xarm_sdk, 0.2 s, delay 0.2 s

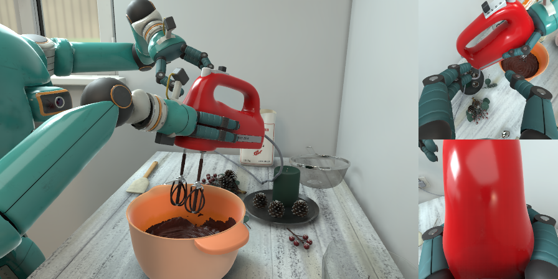R 489 -154 1046, 75 58 -31, 62 -79 1, 70, tips 0 -43 146, 12 43 147, -12 45 147. L 461 -30 1120, 48 -58 -66, -88 -37 -31, 60, tips 0 39 146, 12 -38 146, -12 -38 147. Base. Camera 388 -770 1195, 14 95 -27, 99 -15 0
right.set_servo_cartesian([489.1, -153.6, 1046.2, 178.3, -71.7, 39.8])
right.set_gripper_position(474)
right.move_thumb(0.0, -43.4, 145.7)
right.move_index(11.5, 42.6, 146.9)
right.move_middle(-11.5, 45.5, 146.7)
left.set_servo_cartesian([461.0, -29.7, 1119.8, -154.9, -43.0, -85.0])
left.set_gripper_position(402)
left.move_thumb(0.0, 39.0, 145.8)
left.move_index(11.5, -37.6, 146.5)
left.move_middle(-11.5, -38.0, 146.7)
base.move(0.0, 0.0, 0.0)

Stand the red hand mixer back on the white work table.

right.set_servo_cartesian([520.9, -156.1, 1088.3, 179.4, -60.6, 28.0])
right.set_gripper_position(374)
right.move_thumb(0.0, -0.8, 131.4)
right.move_index(11.5, 8.5, 138.5)
right.move_middle(-11.5, 10.2, 139.4)
left.set_servo_cartesian([463.5, 38.2, 1104.6, -158.1, -45.2, -72.5])
left.set_gripper_position(404)
left.move_thumb(0.0, 38.5, 146.1)
left.move_index(11.5, -37.8, 146.5)
left.move_middle(-11.5, -37.8, 146.2)
base.move(-0.1, -0.2, 0.0)
